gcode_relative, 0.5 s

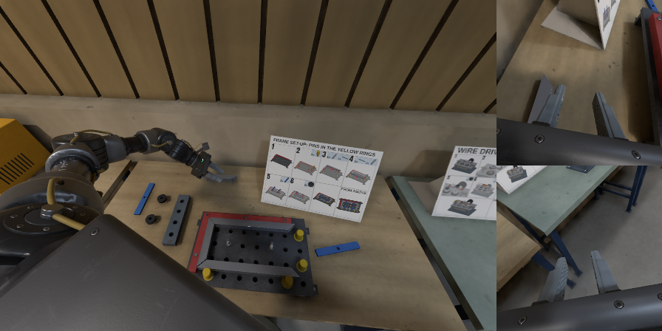R 232 -605 186, 75 -23 -61, -29 -96 0, 34. L 536 422 101, 32 -67 -67, -90 -44 1, 40. Base. Camera 120 40 727, 61 35 -72, 50 -87 0

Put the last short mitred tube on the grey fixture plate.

T2 G91 G1 X33.9 Y39.2 Z-32.7 A0.7 B0.0 C0.4 S39.8
